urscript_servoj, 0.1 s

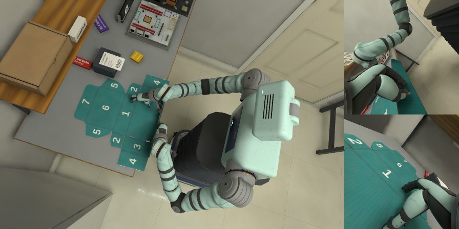R joints 37 12 -26 102 37 -102 68, 533 -66 832, 4 7 -100, 100 7 4, 81, tips 13 -11 103, 18 89 104, 3 90 104. L joints 29 26 -22 123 89 -100 -3, 392 53 878, 17 -12 -98, -7 99 -14, 9, tips 12 -29 105, 18 -50 105, 3 -51 105. Torso joints 227. Base. Camera 451 331 1961, -8 -33 -94, -94 -29 19
servoj([0.6375, 0.2121, -0.4488, 1.7735, 0.6453, -1.7774, 1.1806]) # right
rq_move(0) # right
set_thumb([0.013, -0.011, 0.103]) # right
set_index([0.018, 0.089, 0.104]) # right
set_middle([0.003, 0.090, 0.104]) # right
servoj([0.5015, 0.4502, -0.3925, 2.1552, 1.5506, -1.7534, -0.0483]) # left
rq_move(226) # left
set_thumb([0.012, -0.029, 0.105]) # left
set_index([0.018, -0.050, 0.105]) # left
set_middle([0.003, -0.051, 0.105]) # left
set_torso([0.227])
set_base([0.000, 0.000, 0.0000])

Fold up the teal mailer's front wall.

servoj([0.6250, 0.2227, -0.4646, 1.7612, 0.6276, -1.7323, 1.1696]) # right
set_thumb([0.013, -0.010, 0.103]) # right
set_index([0.018, 0.089, 0.105]) # right
set_middle([0.005, 0.087, 0.106]) # right
servoj([0.5826, 0.4617, -0.3842, 2.0093, 1.6758, -1.7621, -0.0498]) # left
rq_move(221) # left
set_middle([0.003, -0.053, 0.106]) # left
set_torso([0.226])
set_base([0.000, 0.000, 0.0001])
